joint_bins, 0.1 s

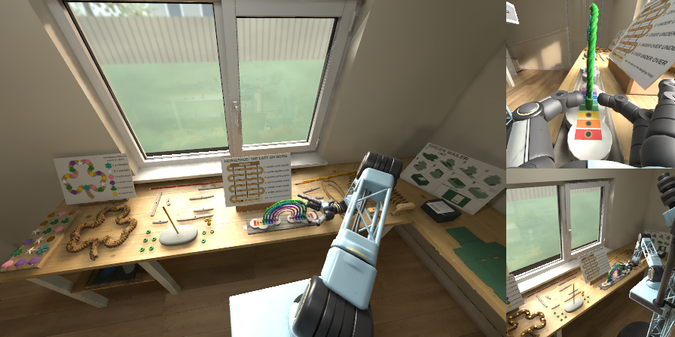R joints 46 72 -1 89 48 100 -76, 542 -218 60, 5 100 -7, 100 -5 0, 22, tips 0 -24 159, 30 118 163, 0 21 161, -30 118 163. Torso joints 504. Base. Camera 24 187 905, 75 -14 -65, -19 -98 0

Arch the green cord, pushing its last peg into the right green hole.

128 128 128 128 128 128 128 88 128 127 128 128 128 128 128 128 128 128 129 127 128 128 128 128
